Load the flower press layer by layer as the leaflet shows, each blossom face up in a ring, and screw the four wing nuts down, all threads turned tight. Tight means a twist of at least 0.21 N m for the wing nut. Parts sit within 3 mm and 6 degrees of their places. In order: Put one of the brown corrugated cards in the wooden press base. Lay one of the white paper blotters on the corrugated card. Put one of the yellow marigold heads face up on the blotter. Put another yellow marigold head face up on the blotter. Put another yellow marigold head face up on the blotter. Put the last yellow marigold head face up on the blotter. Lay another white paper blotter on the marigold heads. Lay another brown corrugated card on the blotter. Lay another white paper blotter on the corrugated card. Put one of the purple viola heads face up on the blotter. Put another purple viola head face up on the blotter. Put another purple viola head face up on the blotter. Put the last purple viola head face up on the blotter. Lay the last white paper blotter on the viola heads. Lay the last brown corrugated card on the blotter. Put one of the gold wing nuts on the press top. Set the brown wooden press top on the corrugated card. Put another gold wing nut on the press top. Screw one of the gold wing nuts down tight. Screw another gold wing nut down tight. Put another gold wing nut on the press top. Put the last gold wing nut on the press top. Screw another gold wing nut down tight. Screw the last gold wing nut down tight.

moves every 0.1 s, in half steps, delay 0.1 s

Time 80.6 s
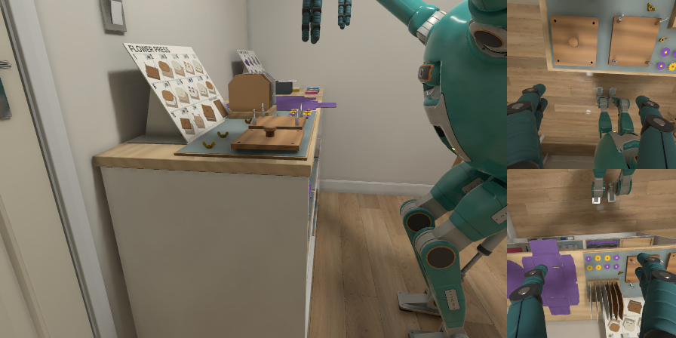C520 R580476544500600500478500402126t500425646i512574647m488574647e627439598 L536491449500600500523500597126t500575645i512426647m488426647e577447388

hold
B502502500
B508507500
B516514500
B524521500
B530527500
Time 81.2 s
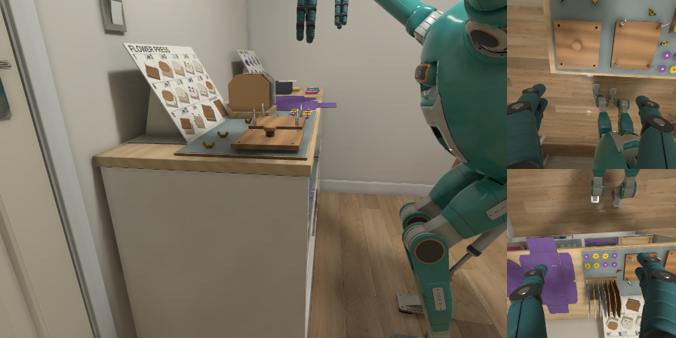C520 R573476540500600500478499402126t500425646i512574647m488574647e620439594 L529491445499600500523500597126t500575645i512426647m488426647e569447384

B535530500
B537532499
B537533499
B536532500
B533529500
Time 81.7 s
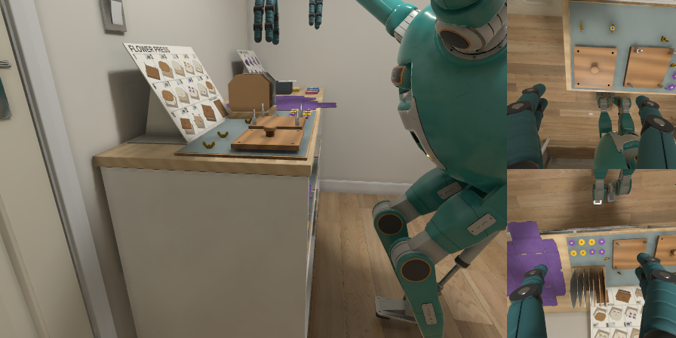C520 R549476527500600500478500403126t500425646i512574647m488574647e596439581 L505491433500600500523500597126t500575645i512426647m488426647e546447372

B528525500
B522519500
B515512500
B507506500
hold
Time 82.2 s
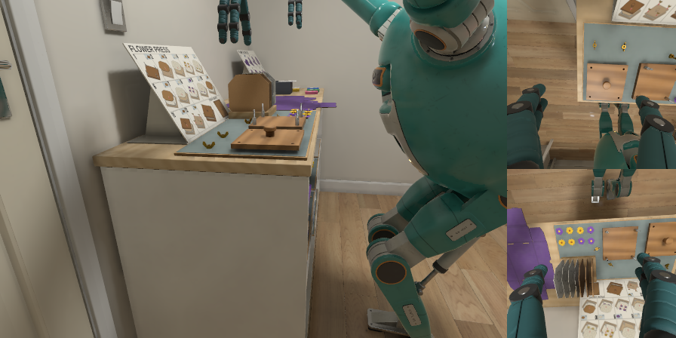C520 R536476521500600500478500403126t500425646i512574647m488574647e584439575 L492491426500600500523500597126t500575645i512426647m488426647e533447366

hold
hold
hold
hold
hold
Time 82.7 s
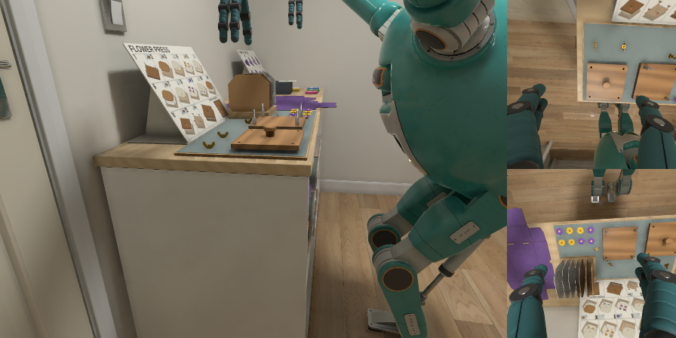C520 R537476521500600500478500403126t500425646i512574647m488574647e584439575 L493491426500600500523500597126t500575645i512426647m488426647e533447366

hold
R486502503t500506500i500494500m500494500 L509502514500510500500
R466506506t500512500i500488500m500488500 L519504529500524500500
R445518511t500511500i500489500m500489500 L532508550500542500500
R427532515t500509499i500490499m500490499 L545510571500558500500
R415552518t500507500i500489500m500489500e457518484 L555512587501568499500e481488548
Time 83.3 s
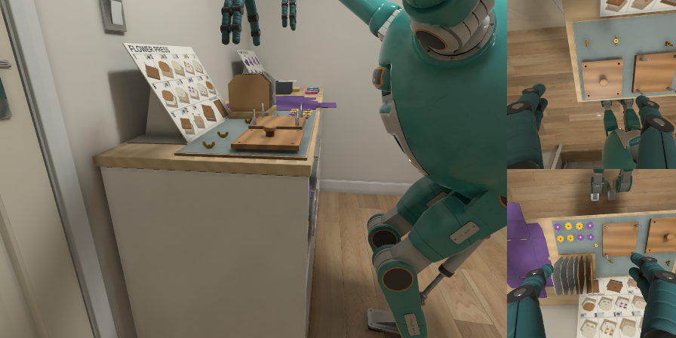C520 R528478522500600500478500402107t500437646i512562647m488562647e578441572 L498492435499600500545500589126t500575645i512426647m488426647e531446371

R410566518t500506500i500489500m500489500e454522481 L559514594503574500500e480488555
R411572517501500501500t500506500i500488500m500488500 L559512594509576503500e480496550
R414574517t500507500i500489500m500489500 L559512591514576503500e481502543
R421568515501498501500t500507500i500489500m500489500 L558512587524574504500e483508529
R434558514t500508500i500488500m500488500 L555512587530572504500e482516519
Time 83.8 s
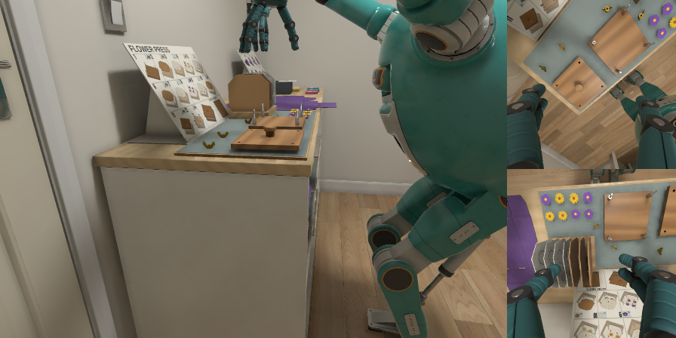C520 R504496527501600500478500402080t500447646i512544647m488544647e565449567 L514495460499600508592498538126t500575645i512426647m488426647e526445383

R455540509t500509500i500488500m500488500 L554512585535568504500e480524514
R475524506t500509500i500488500m500488500 L551512586541560504500e479532510
R490512502t500509500i500488500m500488500 L544510584550546501500e479540499
Rt500511500i500487500m500487500 L535508584557532496500
Rt500512500i500487500m500487500 L527508582566516492500
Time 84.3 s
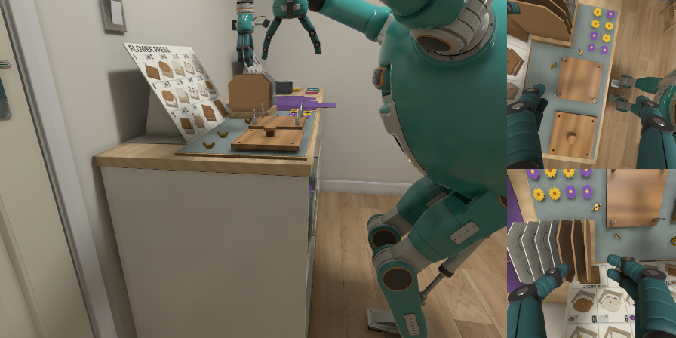C520 R496504529501600500478500402049t500460646i512527647m488527647e560452564 L528498485509590543598499483126t500575645i512426647m488426647e520454386

Rt500512500i500492500m500492500 L518510579570506485500
Rt500513500i500494500m500494500 L514512569563500484500e481570482
Rt500513500i500496500m500496500 L511514558551498488500e486552492
Rt500503499i500496499m500496499 L508512541532498492500
Rt500511495i500490496m500490496 L503510523517498494500
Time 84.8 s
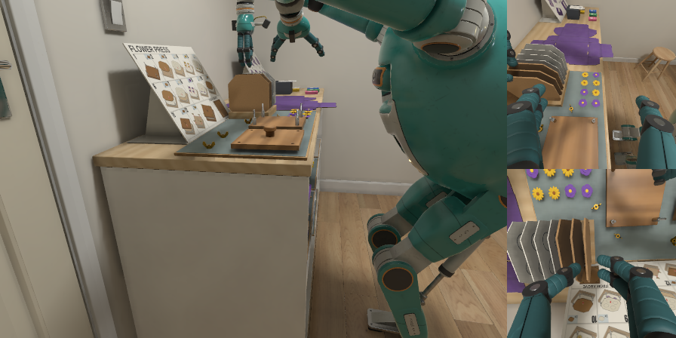C520 R496504529500600500478500402018t500480646i512515647m488515647e561452564 L534501505519555582597500477126t500575645i512426647m488426647e515469383

Rt500503499i500498499m500498499 L502506510508498497500
Rt500511497i500494498m500494498
Rt500515494i500490496m500490496 L500500500500500500500
Rt500498502i500504502m500504502
Rt500493504
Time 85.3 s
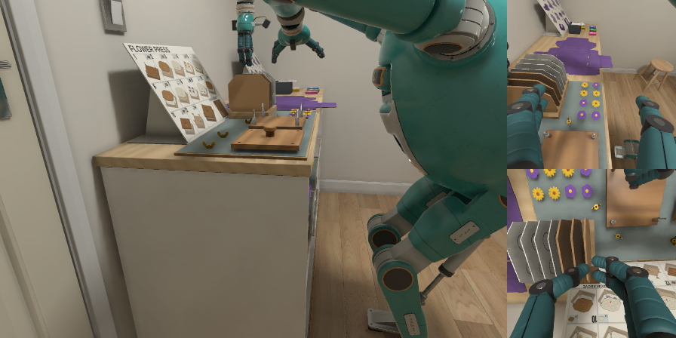C520 R496504529500600500478500402000t500494640i512505643m488505643e561452565 L534501507520550584597500477126t500575645i512426647m488426647e514471384

hold
Ri500504501m500504501
hold
hold
Lt500505498i500495498m500495498
Lt500514492i500486493m500486493
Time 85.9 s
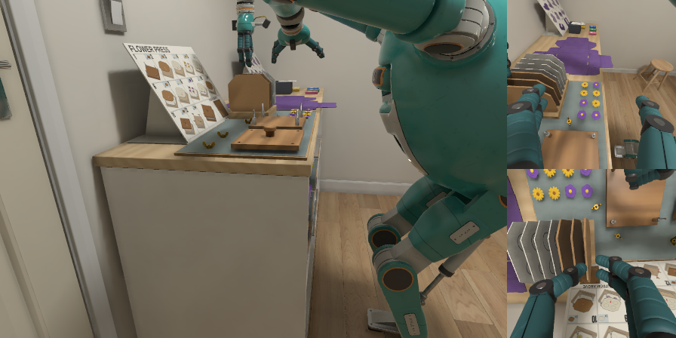C520 R496504529500600500478500402012t500485645i512514647m488514647e561452565 L534502507520550584597500477126t500576645i512425646m488425646e514471384

Lt500522484i500478486m500478486
Lt500521483i500477485m500477485
Li500484488m500484488
hold
hold
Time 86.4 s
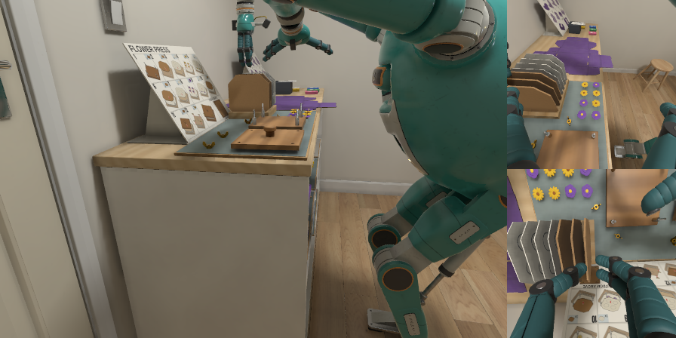C520 R496504529500600500478500402012t500485645i512514647m488514647e561452565 L534502507520550584597500477126t500601627i512399630m488399630e514471384

Lt500501499
R499502501
R500510506
R502520510
R500528511
R500530508
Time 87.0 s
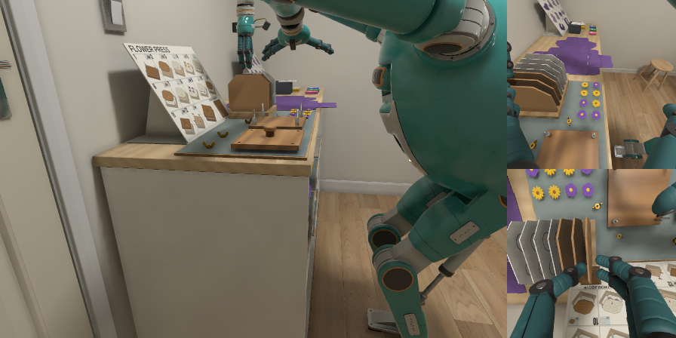C520 R496507530500600500478500402012t500485645i512514647m488514647e561454566 L534502507520550584597500477126t500602626i512398628m488398628e514471384

R501526504
R501522501
R500516500
R500510500
hold
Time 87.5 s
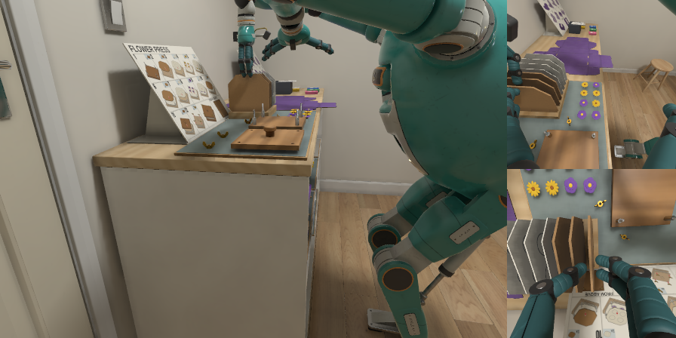C520 R496513531500600500478500402012t500485645i512514647m488514647e561456567 L534502507520550584597500477126t500602626i512398628m488398628e514471384

R500502500
hold
hold
R500504500t500504500i500496500m500496500
R500506500t500505500i500495500m500495500
Rt500505500i500495500m500495500
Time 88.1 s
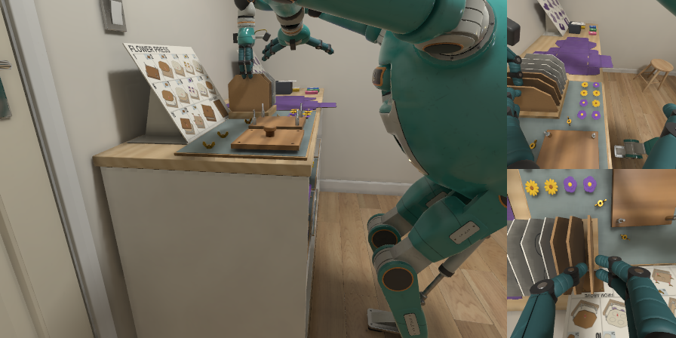C520 R496515531500600500478500402006t500488645i512511647m488511647e560457568 L534502507520550584597500477126t500602626i512398628m488398628e514471384

Rt500505500i500494500m500494500
Rt500505500i500494500m500494500
Rt500501499i500499499m500499499
Rt500503498i500498498m500498498
hold
Rt500505499i500496499m500496499
Rt500505499
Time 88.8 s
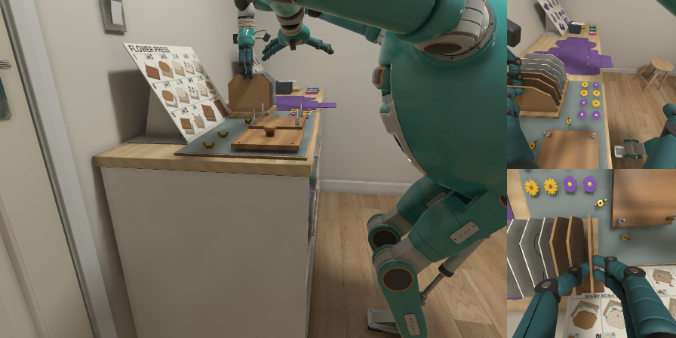C520 R496515531500600500478500402000t500491646i512508647m488508647e560457568 L534502507520550584597500477126t500602626i512398628m488398628e514471384

R500492500
R501482499
R511470497
R527462493
R552458487496502501500e536474521 L500500500
R573460482492502503500e551472533
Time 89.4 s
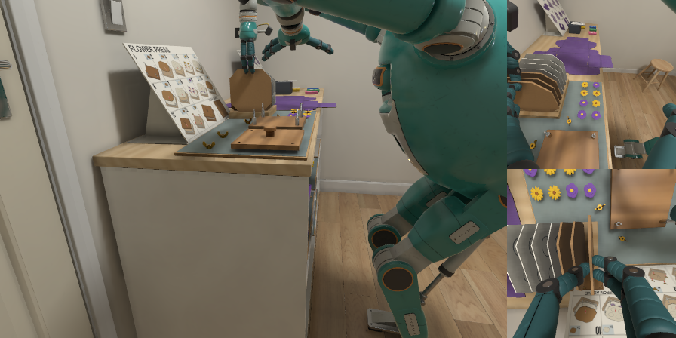C520 R500508530500600500478500402000t500491646i512508647m488508647e565452570 L534502507520550584597500477126t500602626i512398628m488398628e514471384

R592462480486500503500
R602466479477500503500
R603470483468500505500
R599472484459500508500
R586480486453500508500
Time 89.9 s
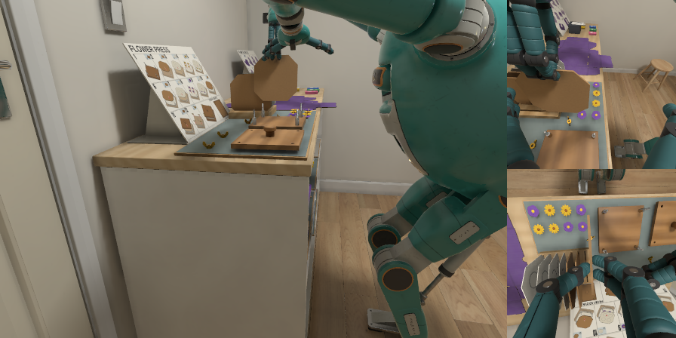C520 R526498524494598479478479405000t500491646i512508647m488508647e588453586 L534502507520550584597500477126t500602626i512398628m488398628e514471384

R569486489455498509500
R545492494466498506500
R525494497480500503500
R510498498492500500500
hold
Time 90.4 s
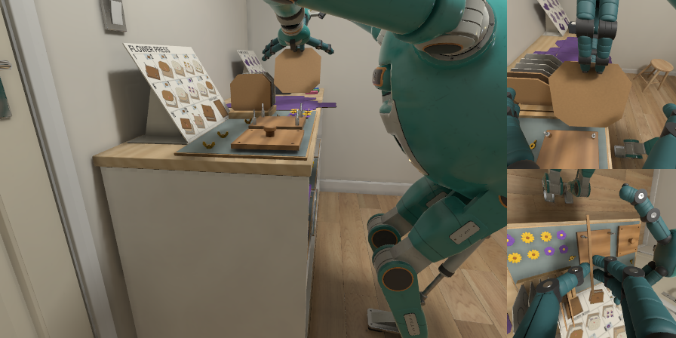C520 R540495521488587452481451415000t500491646i512508647m488508647e604459594 L534502507520550584597500477126t500602626i512398628m488398628e514471384

R499500499499500499500
hold
R500500500
hold
hold
L502506507503500500500t500492507i500510506m500510506
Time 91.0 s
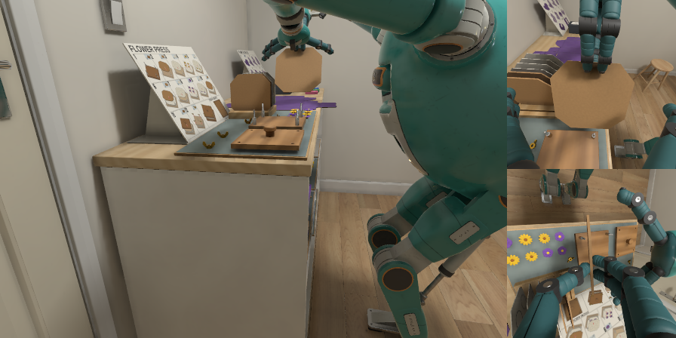C520 R540495521489587451481450415000t500491646i512508647m488508647e604459594 L534502507520550584597500477126t500602626i512398628m488398628e514471384

L504512515506500500500t500498502i500502502m500502502
L507516524508498500500t500490507i500507506m500507506
L508518530510498498500t500495505i500505503m500505503
L508518530507500498500t500496504i500503501m500503501
L506516525t500498502i500501499m500501499
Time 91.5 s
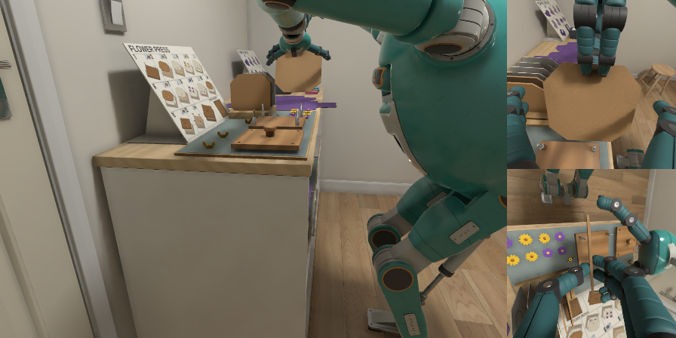C520 R540495521489587451481450415000t500491646i512508647m488508647e604459594 L536506513520544588598501478126t500593634i512407635m488407635e513473389

L506512520501500501500i500502501m500502501
L503506514t500495503i500501501m500501501
Lt500487507i500508505m500508505
L499502501t500498501i500501500m500501500
Lt500494503i500508504m500508504
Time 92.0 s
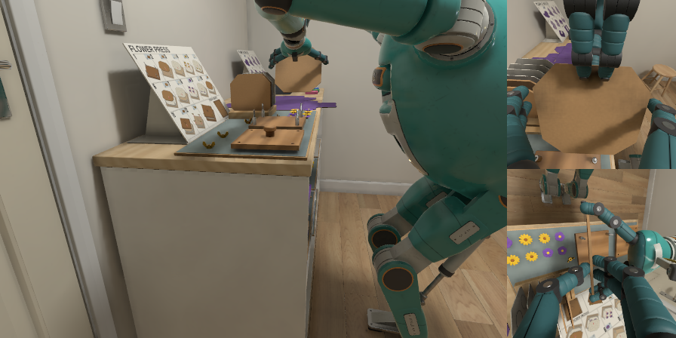C520 R540495521489587451481450415000t500491646i512508647m488508647e604459594 L537507517519544588597502478126t500584639i512411637m488411637e512473393

Lt500507496i500499499m500499499
Lt500501500i500503502m500503502
Lt500493506i500509507m500509507
Lt500490507
Lt500496503i500507505m500507505
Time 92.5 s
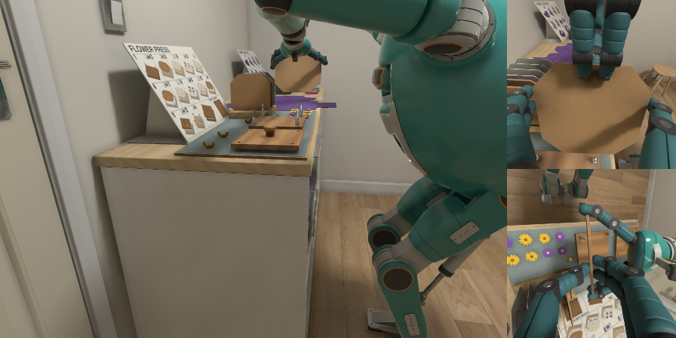C520 R540495521489587451481450415000t500491646i512508647m488508647e604459594 L537508517519544588598502478126t500584641i512417642m488417642e512473393

Lt500499500i500499499m500499499
Li500499498m500499498
Lt500497501
Lt500493503i500505502m500504502
Lm500505503
